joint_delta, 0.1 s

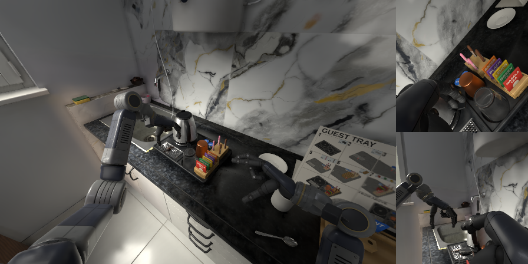R joints 73 8 -43 127 85 -85 -2, 378 -121 1100, 13 85 -51, 84 18 52, 96, tips 15 -12 123, 23 104 125, 7 106 126, -10 40 66, -22 39 60. L joints 15 63 -17 70 46 -101 -34, 601 149 1062, 0 0 -100, -60 80 0, 77, tips 16 -1 125, 24 -93 126, 6 -93 126, -10 -41 66, -21 -40 59. Torso joints 598. Base. Camera 120 3 1473, 80 2 -61, 3 -100 0

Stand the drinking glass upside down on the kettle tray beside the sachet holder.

done
